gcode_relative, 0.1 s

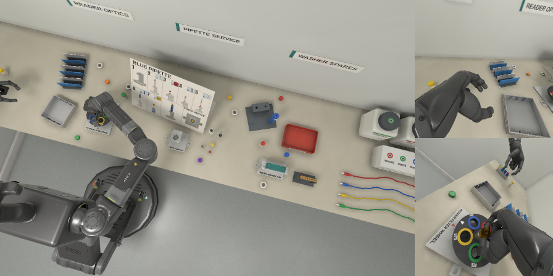R 488 55 65, 0 0 -100, -7 100 0, 9, tips 16 30 106, 18 65 107, 6 44 64, -9 41 57, -22 41 52. L 458 441 142, 14 -66 -74, -98 -20 0, 46, tips 15 -16 124, 23 -77 125, 6 -77 125, -10 -40 66, -21 -39 59. Base. Camera 274 -586 1357, 18 4 -98, 26 -97 0

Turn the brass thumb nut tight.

T1 G91 G1 X0.0 Y0.0 Z0.0 A0.0 B-0.2 C-3.0 S0.0
T1 M100 (middle) 0.0 1.0 -0.7
T1 M100 (ring) -0.9 0.8 -0.6
T1 M100 (little) 0.1 0.1 -1.1
T2 G91 G1 X0.0 Y0.0 Z0.0 A0.0 B0.0 C0.0 S45.6
